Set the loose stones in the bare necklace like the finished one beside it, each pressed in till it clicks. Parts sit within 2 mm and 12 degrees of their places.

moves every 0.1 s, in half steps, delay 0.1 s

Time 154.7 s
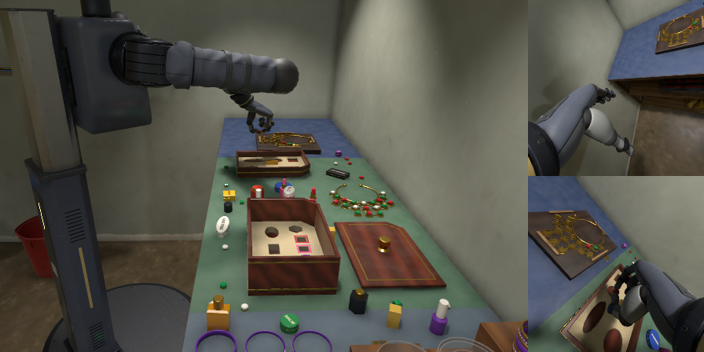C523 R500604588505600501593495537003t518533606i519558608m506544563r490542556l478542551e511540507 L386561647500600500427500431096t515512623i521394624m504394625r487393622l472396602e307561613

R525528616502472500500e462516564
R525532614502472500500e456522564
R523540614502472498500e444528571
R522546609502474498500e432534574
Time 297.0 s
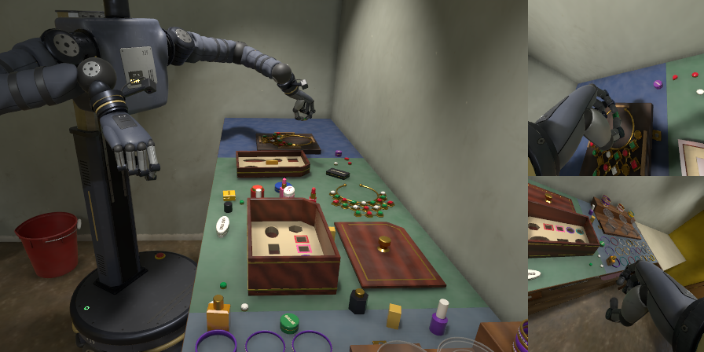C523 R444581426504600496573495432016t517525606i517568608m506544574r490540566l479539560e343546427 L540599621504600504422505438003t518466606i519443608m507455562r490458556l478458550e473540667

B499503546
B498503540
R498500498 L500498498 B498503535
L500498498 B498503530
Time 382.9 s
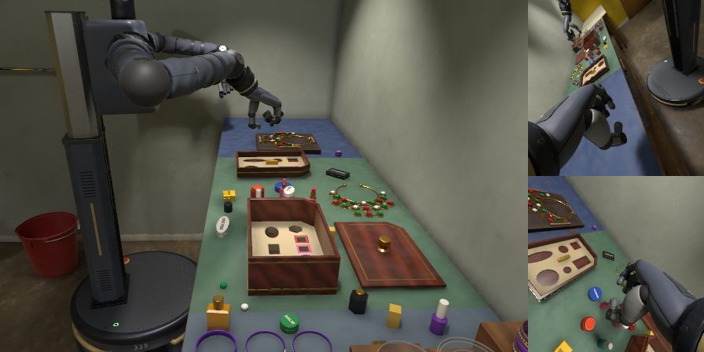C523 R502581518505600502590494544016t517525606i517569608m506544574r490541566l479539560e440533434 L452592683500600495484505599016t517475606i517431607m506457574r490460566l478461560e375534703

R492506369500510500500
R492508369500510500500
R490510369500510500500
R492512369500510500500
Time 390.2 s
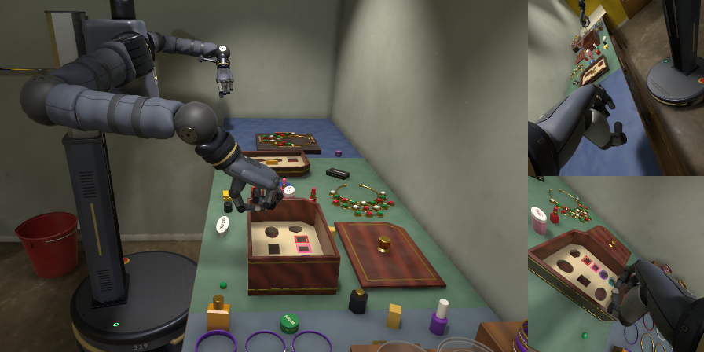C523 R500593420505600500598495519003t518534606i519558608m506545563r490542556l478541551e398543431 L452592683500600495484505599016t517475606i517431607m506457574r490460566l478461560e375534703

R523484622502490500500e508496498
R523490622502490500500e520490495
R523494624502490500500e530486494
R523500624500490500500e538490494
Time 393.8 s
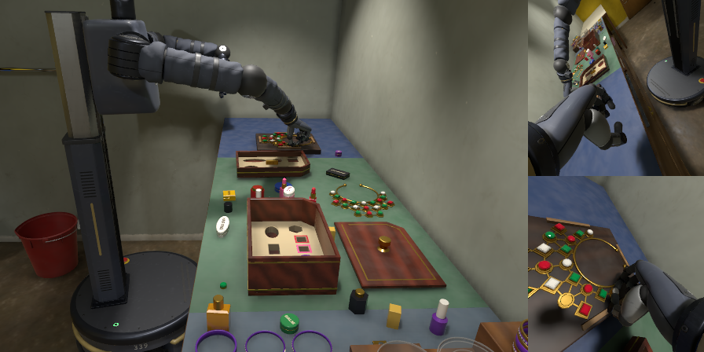C523 R535625617503600504574495567003t518534606i519558608m506545563r490543556l478542551e491548528 L452592683500600495484505599016t517475606i517431607m506457574r490460566l478461560e375534703

hold
hold
R502502498t499501499i500496498
R504500496i500498500
Rt500499500i500501500
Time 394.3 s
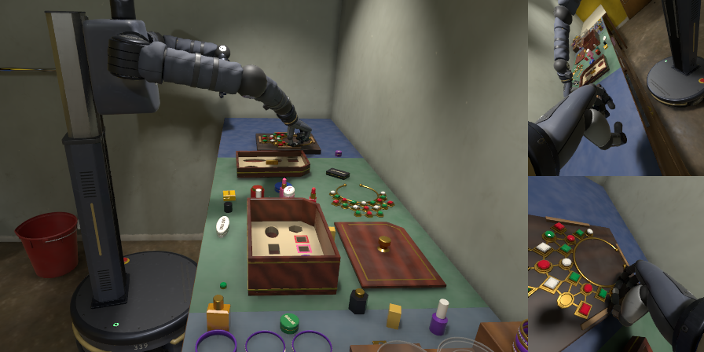C523 R536625616504600504574495567003t518534606i518558608m506545563r490543556l478542551e491548528 L452592683500600495484505599016t517475606i517431607m506457574r490460566l478461560e375534703

R500498498t500498500i500502500
R500490500t500496501i500504500
R500484502t500496500i500504500
R500486502t501498500i500504500m500500502r500499501l500499501
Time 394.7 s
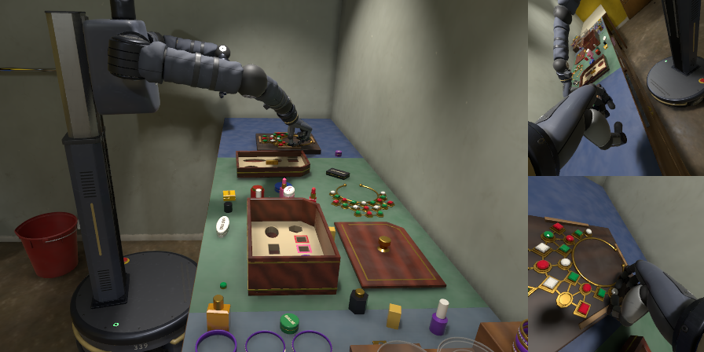C523 R536624616504600504574495567008t517530606i518561608m506545563r490543556l478542551e491547527 L452592683500600495484505599016t517475606i517431607m506457574r490460566l478461560e375534703

Rt500499500i499503500m500499505r500499502l501497503
Rm500500506r500498506l501497504
Rm500500506r500499504l501499505
Rt500504500i501495500m500499507r500499507l501500506
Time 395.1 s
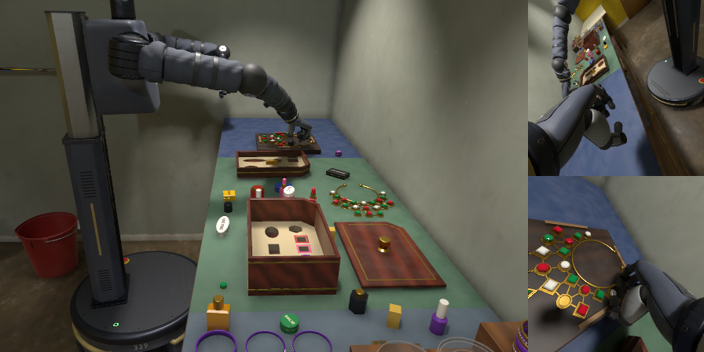C523 R536623616504600504574495567011t518529606i518565608m506544568r490541560l478539554e491546527 L452592683500600495484505599016t517475606i517431607m506457574r490460566l478461560e375534703

R500498498t500505500m500499505
R500498498498498500500i501494500r500499504
Ri500494500l500500501
Rt500502500i500495500
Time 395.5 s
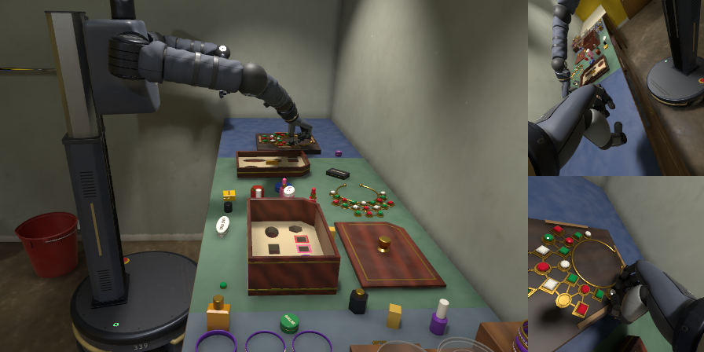C523 R536623616503600503573495568003t518533606i519559608m506543574r490540566l479539559e491546527 L452592683500600495484505599016t517475606i517431607m506457574r490460566l478461560e375534703

Rt500502500i500494500
Rt500503500i501495499
R500502500t500503500
Rt500503500
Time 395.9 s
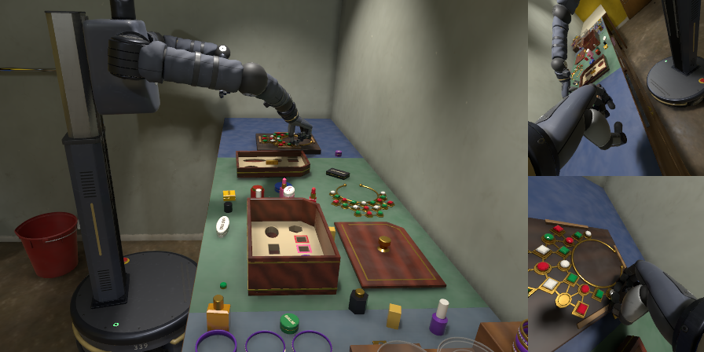C523 R536623616504600503573495568000t518536607i519552608m506543574r490540566l479539560e491546527 L452592683500600495484505599016t517475606i517431607m506457574r490460566l478461560e375534703

R498508500t500503500i500499500
R498512500t500504500
R500514500t500504500
R500520498t500501500
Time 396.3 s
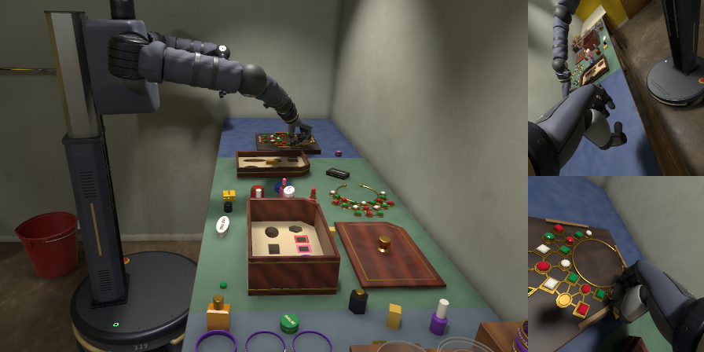C523 R536623616504600503573495568000t517540606i519552607m506543574r490540566l479539560e491547527 L452592683500600495484505599016t517475606i517431607m506457574r490460566l478461560e375534703

R500524498t501503498i501496498m500500499r500500499l500500499
R500526498t501507496i501492496m500500497r500500497l500500497
R500524498t502510494i502489494l501500497
Rt502510495m500500497r500500497
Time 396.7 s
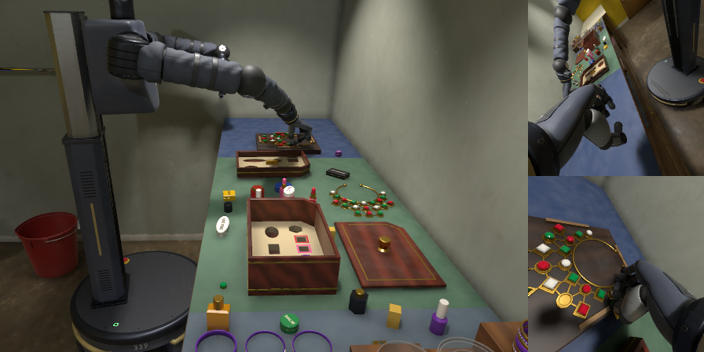C523 R536624616504600504573494568000t517540604i522551606m506543572r490540564l478539558e491548528 L452592683501600495484505599016t517475606i517431607m506457574r490460566l478461560e375534703

Ri500491496m500500497r500500497l501501498
Rm500500497l501501498
R504502500500500500500m500500497r500500497l500500498
Rm500500497l500500498
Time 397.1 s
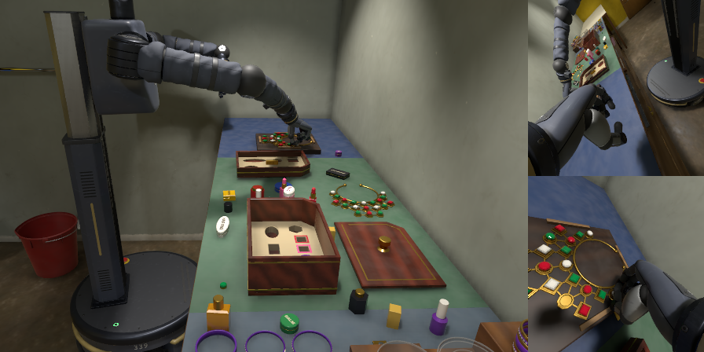C523 R536624617504600504573494568000t516540604i520550606m506544569r490540561l479540555e491548528 L452592683500600495484505599016t517475606i517431607m506457574r490460566l478461560e375534703

Rt503510496i502491495m500500497r500501497l500500498
Rt503511495i502491494m500500497l500501498
Rm500500497r500501498l500501498
R500500500m500501498r500501498
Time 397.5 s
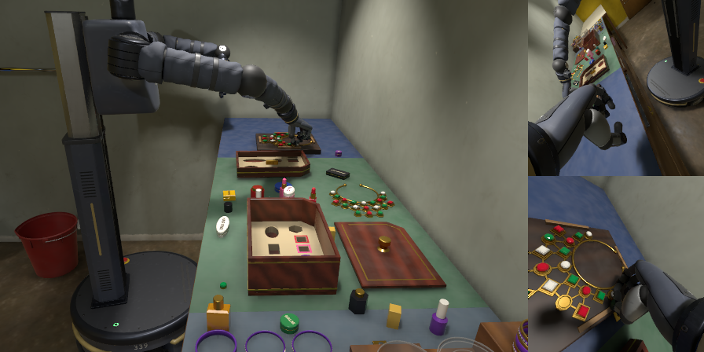C523 R536624617504600504573494568000t516541605i520550607m507544565r490541558l478541552e491548528 L452592683500600495484505599016t517475606i517431607m506457574r490460566l478461560e375534703

Rl500501499
Ri502491494m500501499r500501499
Ri502492494r500502499
Rt502509495r500501500
Rt502503498i501499497m500500502r500500502l500499501
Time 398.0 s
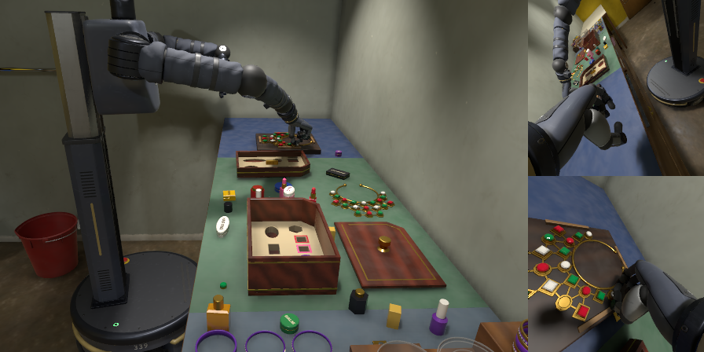C523 R536624617504600504573494568000t516541605i519550607m507545563r490543556l478542551e491548528 L452592683500600495484505599016t517475606i517431607m506457574r490460566l478461560e375534703

Rt501491500i499512500m500500505r500498506l501497503
Rt500484502i498520501m500497508l501498507
Rt500483502i498518502m500499508r500499507
Rm500500506l500500504
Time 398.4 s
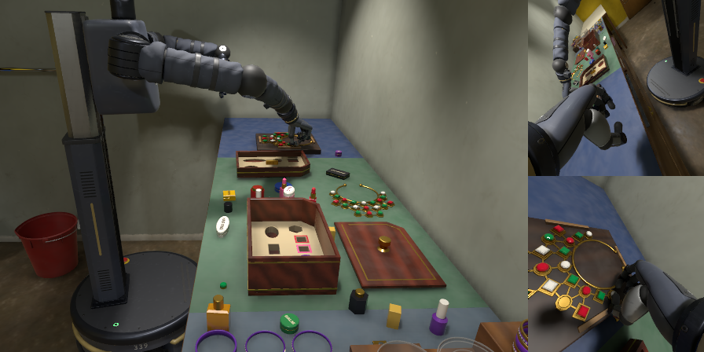C523 R536624617504600504573494568009t517530606i518565608m507543569r490541562l479539556e491548528 L452592683500600495484505599016t517475606i517431607m506457574r490460566l478461560e375534703

Rt500496500i499502500m500501504r500500502
Rt501500500r500500501l500500501
Rt500501500
hold
Ri500499500
Rt500501500
R500498498i500499500
R498492496
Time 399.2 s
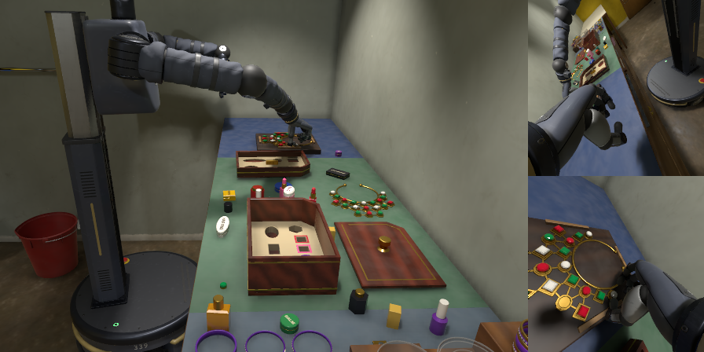C523 R536624617504600504573494568017t517524606i517569608m507544574r490540565l478539559e491548528 L452592683500600495484505599016t517475606i517431607m506457574r490460566l478461560e375534703

R497486490498502502500
R493480478500506502500
R490476459500510500500
R484474433500518500500
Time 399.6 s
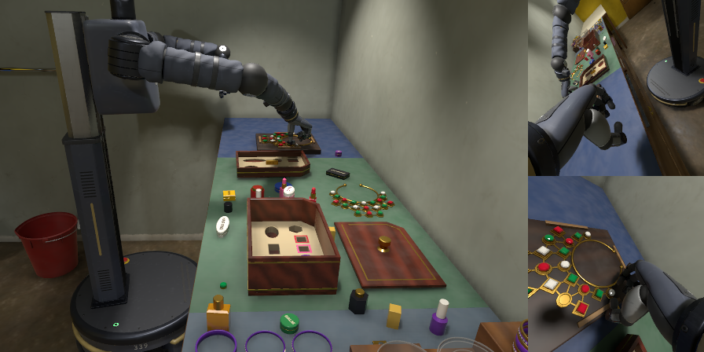C523 R535621615503600503574495567016t517525606i517569608m507544575r490540566l478539559e492546525 L452592683500600495484505599016t517475606i517431607m506457574r490460566l478461560e375534703

R475472408500526500500
R470470390500530500500e502476398
R469470380500532500500e496472398
R467472376500534502500e488476397
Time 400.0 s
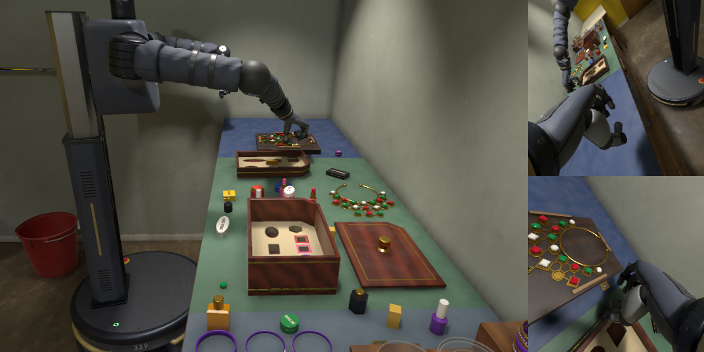C523 R531615597505600503585494553016t517525606i517569608m507544575r490540566l478539559e493542507 L452592683500600495484505599016t517475606i517431607m506457574r490460566l478461560e375534703

R467474376498536502500e480482397
R467474376498536502500e474482402
R467476376498534502500e467484406
R465478374498534502500e460488405
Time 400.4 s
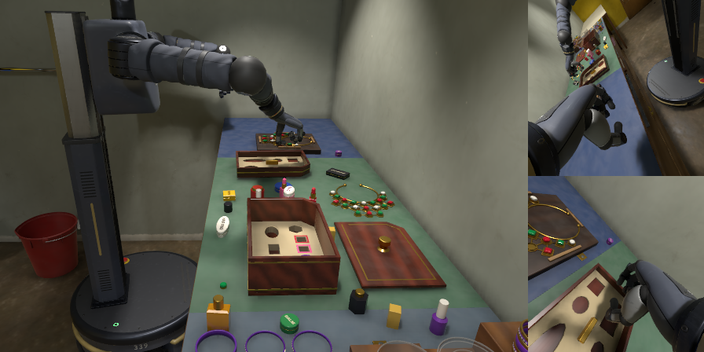C523 R524609571505600502595495530016t517525606i517569608m507544575r490540566l478539559e489537485 L452592683500600495484505599016t517475606i517431607m506457574r490460566l478461560e375534703

R465480374498536502500e453490409
R467480374498536500500e445488407
R468482372498534500500e437490412
R466486372498534502500e427490410
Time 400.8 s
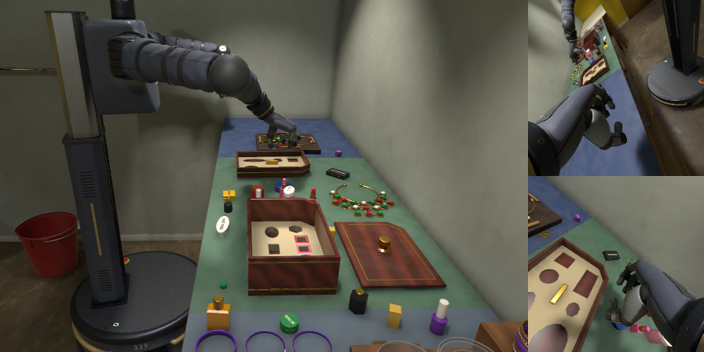C523 R517605544506600501600494505016t517525606i517569608m507544575r490540566l478539559e479535465 L452592683500600495484505599016t517475606i517431607m506457574r490460566l478461560e375534703

R466486372500536502500e421492419
R468486372500536502500
R467488374498536502500
R467490374498536502500
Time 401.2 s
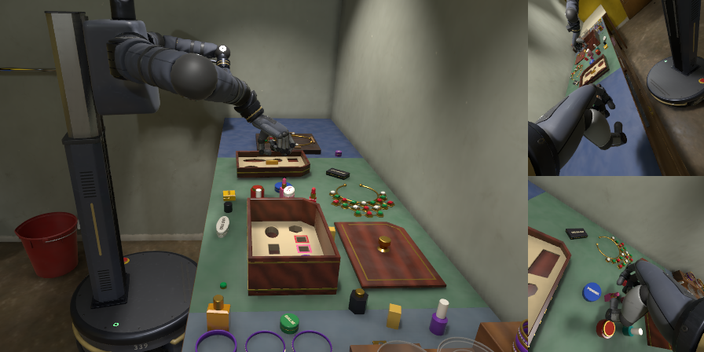C523 R510601517505600500598495479016t517525606i517569608m507544575r490540566l478539559e462533447 L452592683500600495484505599016t517475606i517431607m506457574r490460566l478461560e375535703

R465492376500536500500
R465492374500534500500
R467494374498534500500
R467498374498536502500
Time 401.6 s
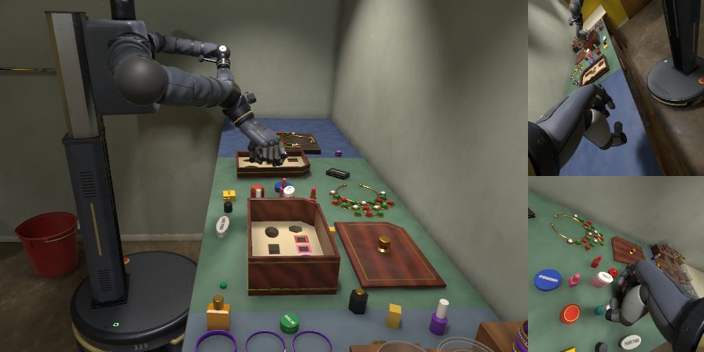C523 R503599490505600499589495454016t517525606i517569608m507544575r490540566l478539559e439534434 L452592683500600495484505599016t517475606i517431607m506457574r490460566l478461560e375535703

R467500374500536502500
R467504374500536500500e398502490
R467506376498534500500e410508497
R467512376498534500500
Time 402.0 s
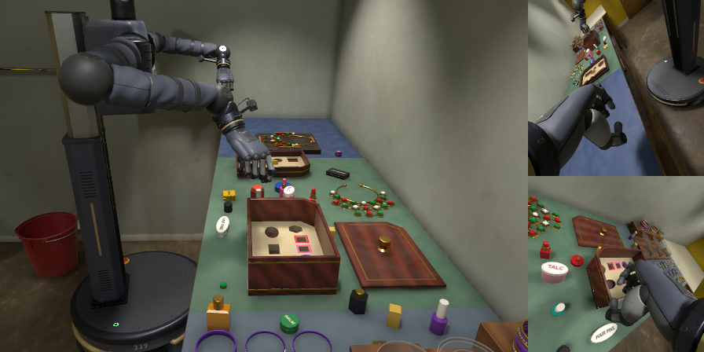C523 R496599463504600497574496433016t517525606i517569608m507544575r490540566l478539559e416533429 L452592683500600495484505599016t517475606i517431607m506457574r490460566l478461560e375535703

R467516376500534500500
R467524376500536500500
R469530378498536500500e462500504
R469542382498534500500e476504503
